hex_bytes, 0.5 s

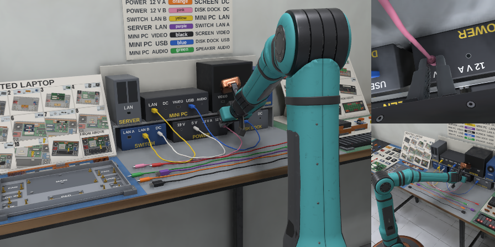R 133 358 1411, -32 56 76, -92 0 -39, 10. Camera 415, -1 24 97, 100 4 0

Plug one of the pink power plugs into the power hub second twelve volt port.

7A87FB87E7FD7C8802FFF
